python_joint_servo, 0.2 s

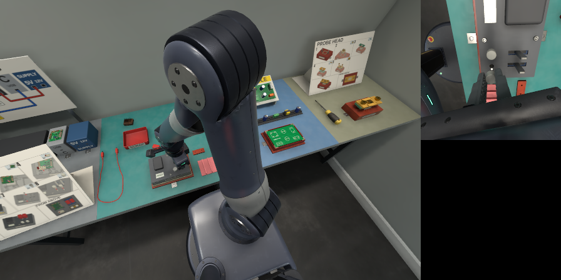R joints -32 27 117 0 36 107, 323 164 99, 0 -1 -100, 96 27 0, 17. Torso joints 540. Base. Head -17 57. Camera 7 134 732, 52 -16 -84, -30 -95 0
arm.servo_j([-0.559, 0.472, 2.048, -0.007, 0.627, 1.865])
arm.gripper.move(0.017)
torso.move(0.540)
base.move(0.000, 0.000, 0.000)
head.move(-0.303, 0.994)

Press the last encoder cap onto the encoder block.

arm.servo_j([-0.561, 0.515, 2.050, 0.000, 0.576, 1.861])
arm.gripper.move(0.000)
